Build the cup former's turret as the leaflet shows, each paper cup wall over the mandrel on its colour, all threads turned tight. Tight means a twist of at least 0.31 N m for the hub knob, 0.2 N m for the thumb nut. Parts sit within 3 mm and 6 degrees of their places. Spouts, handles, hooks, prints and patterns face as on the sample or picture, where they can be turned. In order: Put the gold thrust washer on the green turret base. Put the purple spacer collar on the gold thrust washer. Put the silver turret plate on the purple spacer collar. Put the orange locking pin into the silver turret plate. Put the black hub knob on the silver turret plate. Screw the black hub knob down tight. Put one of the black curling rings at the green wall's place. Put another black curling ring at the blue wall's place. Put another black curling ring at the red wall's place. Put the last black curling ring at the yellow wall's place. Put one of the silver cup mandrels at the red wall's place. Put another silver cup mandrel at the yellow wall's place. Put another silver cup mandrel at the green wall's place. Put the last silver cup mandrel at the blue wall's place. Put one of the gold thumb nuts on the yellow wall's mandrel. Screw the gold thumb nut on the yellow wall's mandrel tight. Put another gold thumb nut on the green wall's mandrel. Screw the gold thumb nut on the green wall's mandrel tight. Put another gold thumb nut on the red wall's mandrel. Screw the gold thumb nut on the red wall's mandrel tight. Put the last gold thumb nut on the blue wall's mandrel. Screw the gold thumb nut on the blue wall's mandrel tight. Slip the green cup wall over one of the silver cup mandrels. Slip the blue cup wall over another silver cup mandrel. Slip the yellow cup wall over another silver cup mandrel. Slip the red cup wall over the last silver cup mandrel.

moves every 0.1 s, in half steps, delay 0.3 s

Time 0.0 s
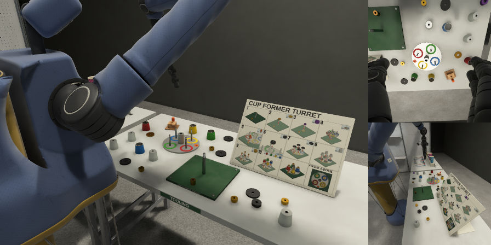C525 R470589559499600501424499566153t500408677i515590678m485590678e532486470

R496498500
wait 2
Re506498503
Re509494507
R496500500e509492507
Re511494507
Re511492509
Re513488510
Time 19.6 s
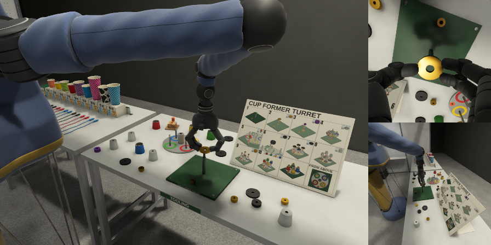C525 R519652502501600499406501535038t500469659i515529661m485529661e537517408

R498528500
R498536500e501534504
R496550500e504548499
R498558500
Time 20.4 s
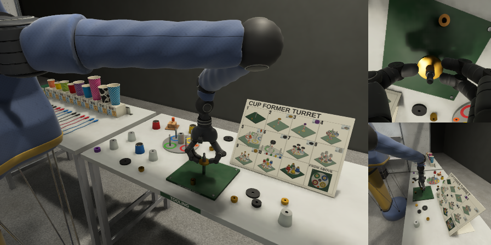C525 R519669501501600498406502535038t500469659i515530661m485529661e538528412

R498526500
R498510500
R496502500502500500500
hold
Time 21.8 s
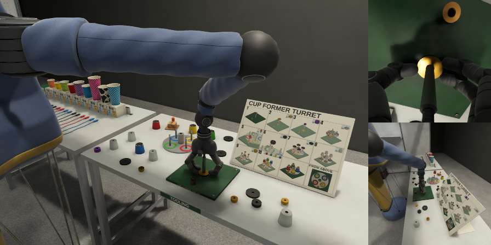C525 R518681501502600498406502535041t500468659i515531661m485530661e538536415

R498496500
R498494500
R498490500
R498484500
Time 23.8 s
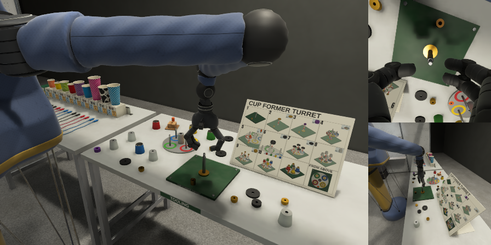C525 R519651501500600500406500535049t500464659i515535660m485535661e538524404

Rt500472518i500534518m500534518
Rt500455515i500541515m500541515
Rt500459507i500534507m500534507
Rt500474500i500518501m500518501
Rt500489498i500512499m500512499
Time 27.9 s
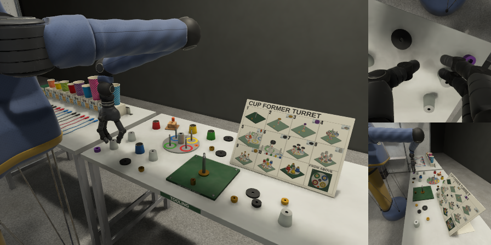C525 R404661549500600500406501535038t500469676i515530678m485530678e496532518

R434516526e451522536
R447518520
R462516513
R477512509
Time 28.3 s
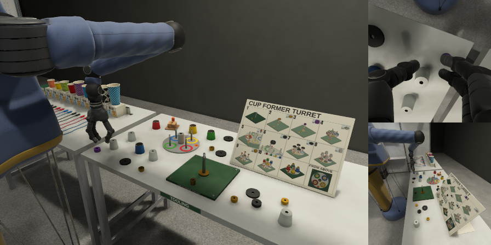C525 R387664556501600500406501534038t500469676i515530678m485530678e481537530

R487508504
R494504501
hold
hold
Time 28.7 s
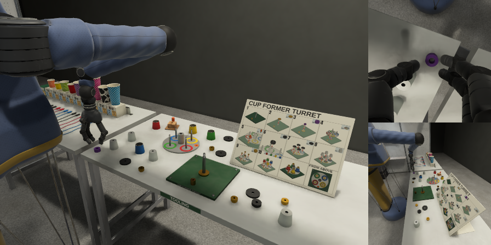C525 R379668559501600500406501534038t500469676i515530678m485530678e474540535

R498506500
R500516502
R500528504500500502500
R499536506
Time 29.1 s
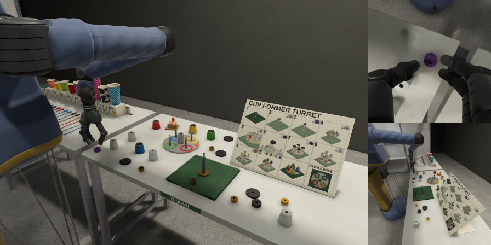C525 R379669559500600500406500534038t500469676i515530678m485530678e473541536

R500536504
R498530502
R496518500
R498508500
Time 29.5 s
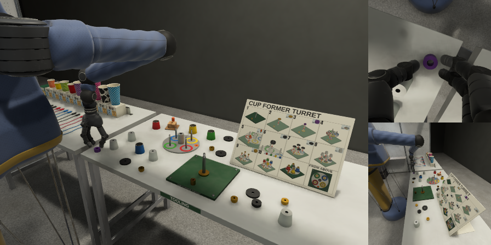C525 R379675560499600500406499534038t500469676i515530678m485530678e474546535

hold
hold
hold
Rt500504500i500494499m500496500
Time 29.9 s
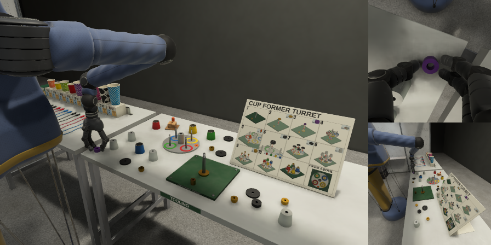C525 R379679561499600500406499534038t500469676i515530678m485530678e473549535

hold
Rt500504500m500496500
Rt500504500i500496500m500496500
Rt500504500i500496500m500496500
Rt500504500i500496500m500496500
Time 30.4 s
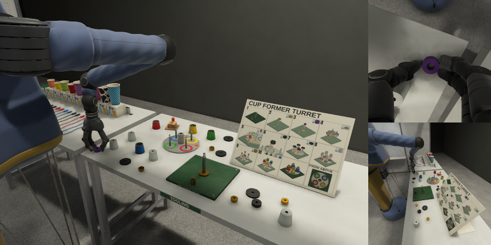C525 R379680561499600500406499534033t500472676i515526678m485527678e473549534

Rt500501500i500501500m500499500
Rt500504499i500498499m500498499
Rt500507497i500495498m500495498
Rt500508497i500494498m500494498
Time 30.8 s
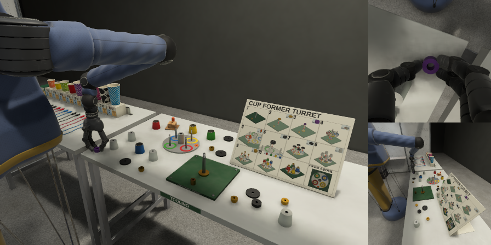C525 R379680561499600500406499534026t500475677i515523678m485524678e473549534

R500494498t500505498i500495499m500496499
R504486497t500505499m500495499
R517478492i500495499e515478492
R534470482
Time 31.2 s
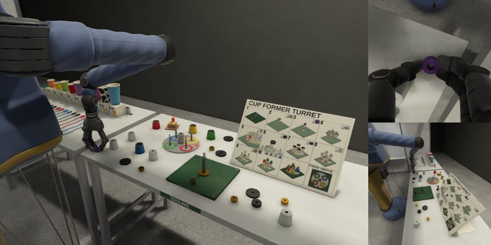C525 R379680561499600500406499534025t500476676i515523678m485524678e473549534

R558468473
R577472465
R589472463e580468438
R594474459e581464432
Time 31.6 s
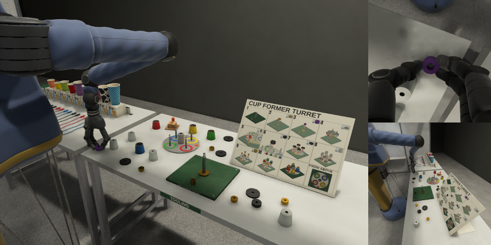C525 R384675559500600500406499534025t500476676i515522678m485523678e477545532

R592476457t500507498i500495499m500495499
R594474457
R594474457
R596474460e569466412
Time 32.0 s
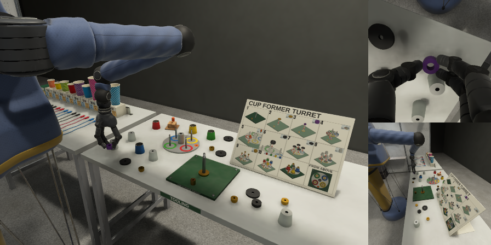C525 R402670551499600501406499534025t500476676i515522678m485523678e494538520

R594476459
R594476459
R594478457
R596474458e555472396
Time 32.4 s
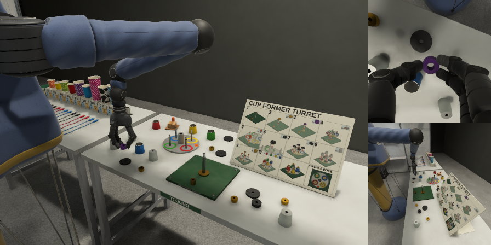C525 R423665542499600501406499534025t500476676i515522678m485523678e510532502

R594474457e549470395
R594472459e543472395
R594474459t500507498i500494498m500494498e537476396
R594476457
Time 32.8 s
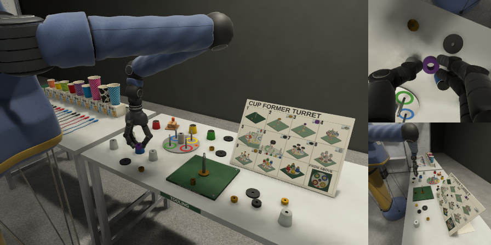C525 R444660533499600501406499534025t500476676i515522678m485523678e524526480

R596474460
R596474460
R594476457e517482399
R594474457
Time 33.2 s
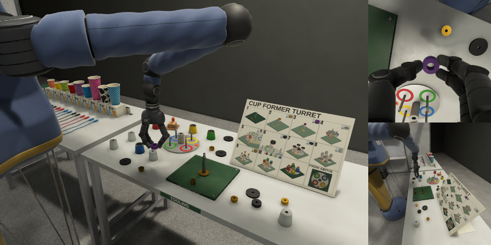C525 R464655524499600501406499534024t500476676i515522678m485523678e532520457

R594474459
R594474459
R594474459498500498500e503492412
R594474459t500508497i500493498m500493498e500490417
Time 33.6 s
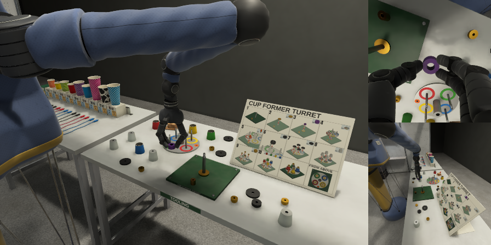C525 R485650515499600501406499534024t500476676i515522678m485523678e537517434

R583480464t500509497e496496433
R570488469e497504443
R551494478e499506460
R530498488
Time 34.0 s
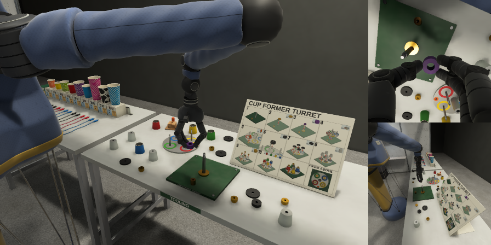C525 R506645507499600500406499534024t500476676i515522678m485523678e538515414

R511504493
hold
hold
hold
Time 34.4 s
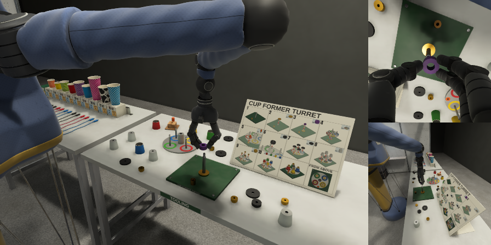C525 R518644502499600500406499534024t500476676i515522678m485523678e537515406

R498500500
R498506500
R498514500500500502500
R498520500
R498520502
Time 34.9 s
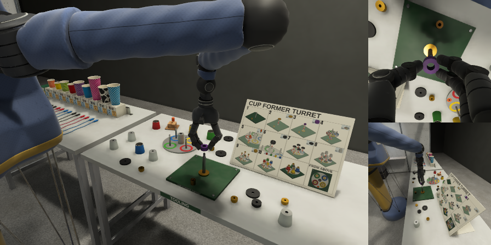C525 R519645501500600500406500534024t500476676i515522678m485523678e537516405

R496522501
R496526500
R496534500
R498544500e501538504
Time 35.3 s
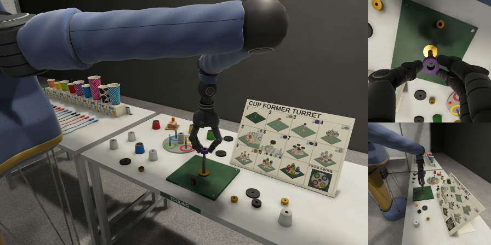C525 R519650501499600499406499534024t500476676i515522678m485523678e538518406

R496554500e501548504
R498562500502500500500e501544508
R498562500e502532512
R496554500e500528514
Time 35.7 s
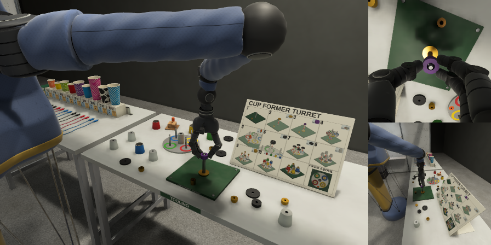C525 R519657501499600499406499534024t500476676i515522678m485523678e538522408

R496544500e501520510
R498528500e501514506
R498510502
hold
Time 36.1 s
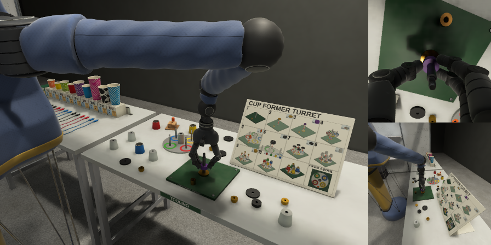C525 R519671501498600500406499534024t500476676i515522678m485523678e538529411

hold
hold
hold
Rt500504499i500496499m500496499
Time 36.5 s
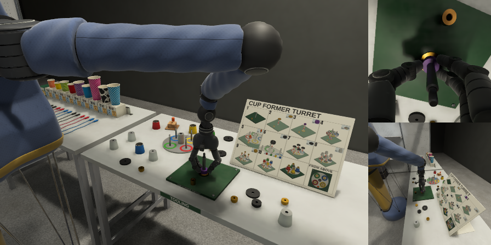C525 R519675501499600500406499534024t500476676i515522678m485523678e538531412

Rt500501500i500499500m500500501
Rt500499500i500502500m500502500
Rt500497500i500503500m500503500
Rt500496500i500504500m500504500
R496498500t500495500i500506500m500505500
Ri500505500
hold
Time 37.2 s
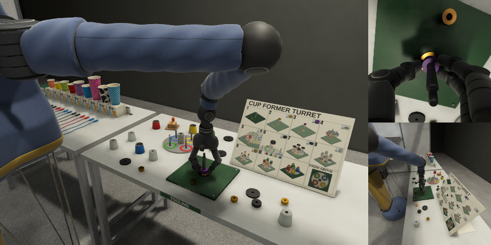C525 R519675502499600500406499534029t500474677i515524678m485525678e538531413

Rt500499500
hold
hold
hold
R498490500
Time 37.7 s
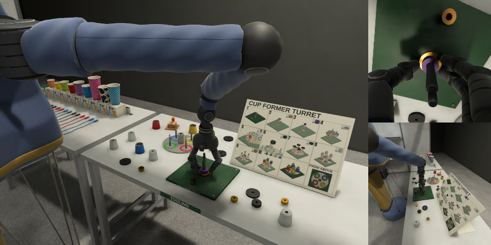C525 R519675501499600500406499534038t500469677i515530678m485529678e538531413

R498478500
R498456500
R496432500
R495416505e498466484
R492410515
R486422534
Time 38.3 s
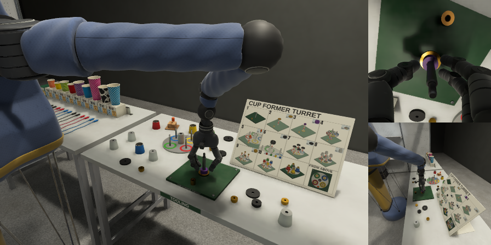C525 R519671501499600500406499534038t500469677i515530678m485529678e538529411

R475444557
R468468581
R464490596e496488610
R461502604
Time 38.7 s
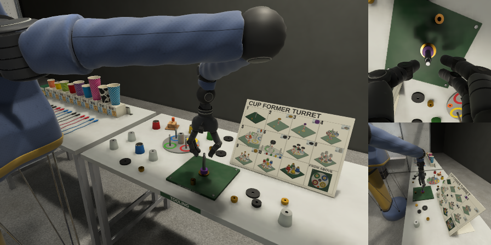C525 R517654505499600501406498534038t500469677i515530678m485529678e538522409

R459502606500500498500
R457504601
R457504603e480508610
R459506604e477506606
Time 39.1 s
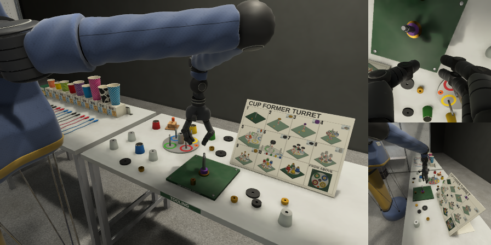C525 R511651525498600500406499534038t500469677i515530678m485529678e537519431

R459504606e470510609
R459506606502502498500e467514605
R461508602e463516598
R462512592
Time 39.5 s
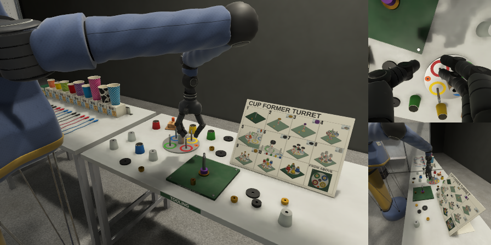C525 R502652547499600499406499534038t500469677i515530678m485529678e533520455

R468512579
R477514556
R486516531
R493510511
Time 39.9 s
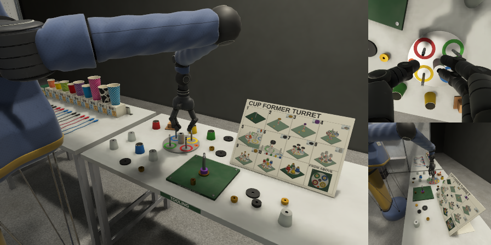C525 R494655569499600499406500535038t500469677i515530678m485529678e525523476

hold
hold
R498506500
R498516500500498498500
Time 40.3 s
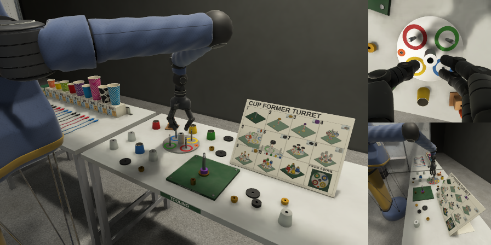C525 R492658577500600500406500535038t500469677i515530678m485529678e521526484

R500530500
R500538500e495522511
R498540500500498500500
R498530502
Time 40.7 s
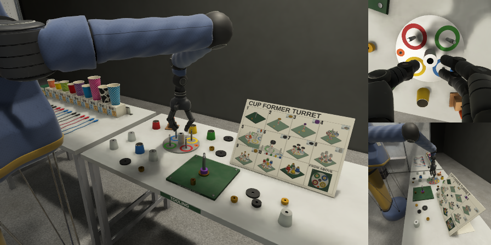C525 R492660577500600500406500534038t500469677i515530678m485529678e521527485

R496518498
R496508498
hold
hold
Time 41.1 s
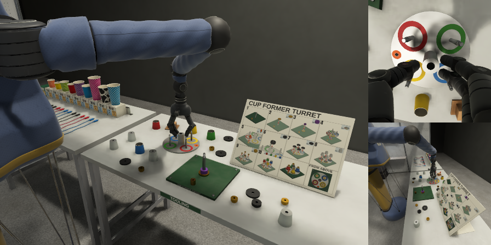C525 R492668577500600500406500533038t500469677i515530678m485529678e520531487

hold
Rt500505500i500495500m500495500
hold
Rt500505500i500495500m500495500
Rt500505500i500495500m500495500
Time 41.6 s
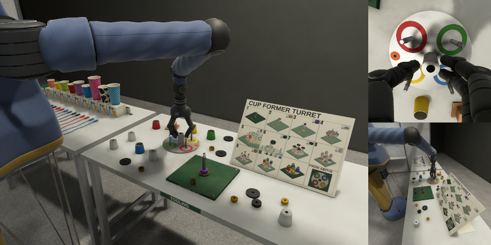C525 R492670577500600500406500533038t500469677i515530678m485529678e520532487

Rt500505500i500495500m500495500
Rt500500499i500499500m500495500
Rt500507497i500495498m500495498
Rt500519493i500486495m500487495
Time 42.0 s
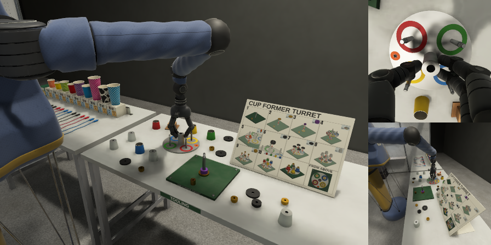C525 R492670577500600500406500533028t500474677i515525678m485524678e520532487

Rt500530487i500478491m500479491
Rt500531485i500477490m500477490
Ri500476490m500477490
Ri500476491
Rt500530486
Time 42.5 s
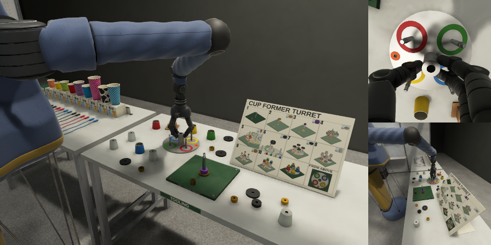C525 R492670577500600500406500533022t500477676i515522677m485521678e520532486

hold
R498492500
R498488500
R498482498500502498500
R499474496500504498500
R501464488500508500500
R505456478500514500500
R508444467500522500500
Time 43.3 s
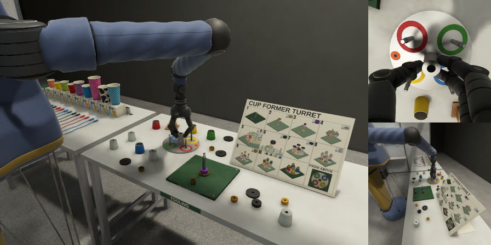C525 R492670577500600500406500533022t500478676i515522678m485521678e520532486

R511444457500530500500
R514450449500536500500e525480447
R515458447500538500500
R515458447500536500500
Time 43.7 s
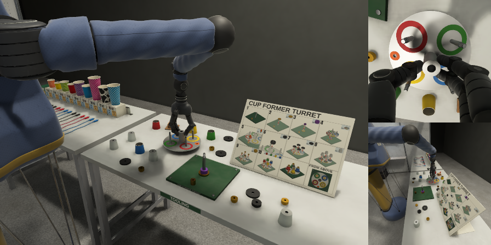C525 R493663572500600500410500543022t500478676i515523678m485521678e523529481

R515458447500536500500
R517456448500536500500
R517456448498538500500
R515458447498536500500
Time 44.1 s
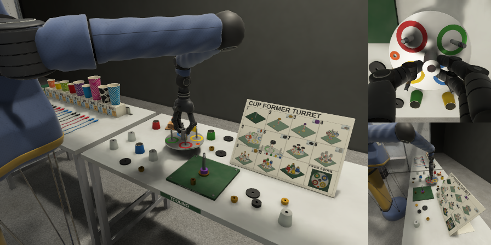C525 R497656562501600501424500565022t500478676i515523678m485521678e529526468

R515458447500536500500
R515458445500536500500e513490441
R515458447500536500500e511484443
R515458447500536500500e509474445
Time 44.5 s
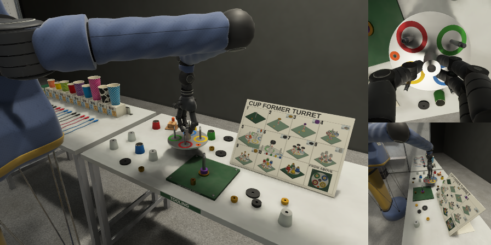C525 R501649550501600500445500583022t500478676i515523678m485521678e533524456

R517458448500538500500e507468446
R515458447500538500500e504470448
R515462447498536502500e505482446
R515466447498536502500e505496444
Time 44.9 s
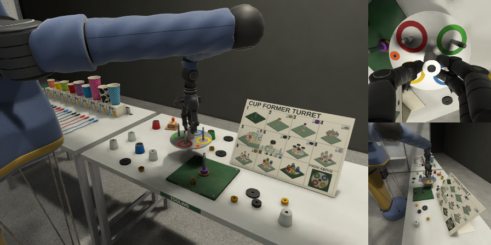C525 R505643539501600501469500595022t500478676i515523678m485521678e536520443

R515470447500536500500e506504438
R517476448500536498500e503496440
R515480445500536500500t500529486i500475489m500476490e499478447
R513482447500536500500e499482445
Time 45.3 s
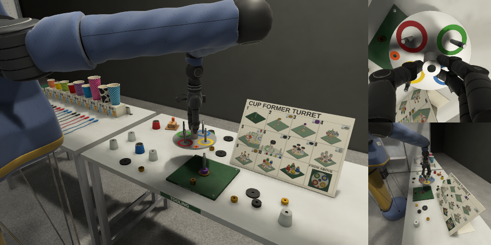C525 R509637528500600500496500600022t500478676i515523678m485521678e537516431

R515480447500536500500e499496441
R515484447500536500500e497506443
R517484448500536500500e498510439
R514486451500534500500e497512443
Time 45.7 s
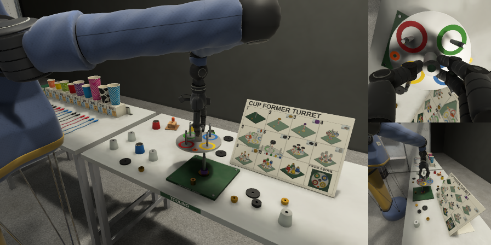C525 R513635516500600500523500597022t500478676i515523678m485521678e537514418

R509490459500528500500e495506459
R506496470500520500500e496508471
R502496484500512500500e498508482
R499494492e499506490
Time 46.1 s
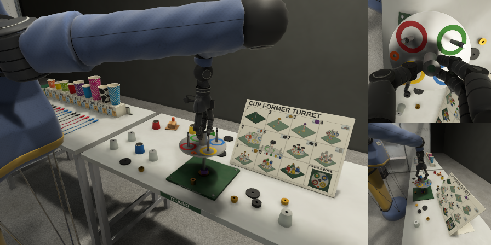C525 R517634506500600500548500588022t500478676i515522678m485521678e537515406

R498492498500502498500e498504498
R498488500e498502500
Re498498498
hold
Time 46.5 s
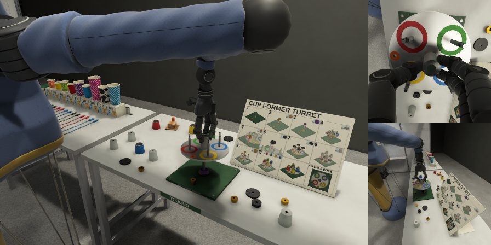C525 R518636501500600500557500582022t500478676i515522678m485521678e537516401

hold
hold
R496492500
R496496500502498500500
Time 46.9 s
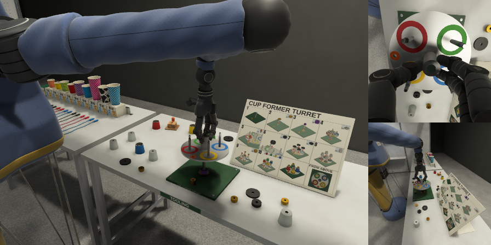C525 R518636501501600500557500582022t500478676i515522678m485521678e537516401

R496502498502496500500
R496506498504496500500
R496510498
R496510498
